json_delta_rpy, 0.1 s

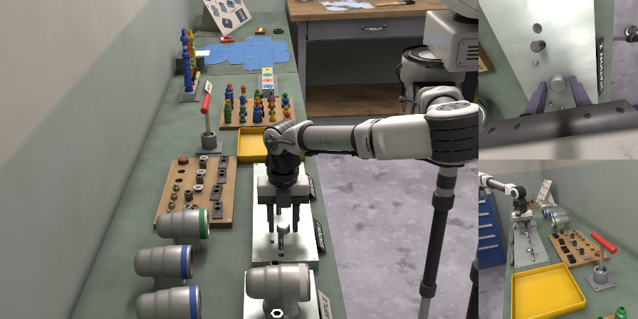R 573 130 40, 0 -1 -100, -100 0 0, 42. Base. Camera 600 1145 746, 6 -88 -46, -100 -4 -5

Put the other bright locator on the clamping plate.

{"arm": {"position": {"x": -0.1, "y": 0.0, "z": 0.7}, "grip": 0.40}}
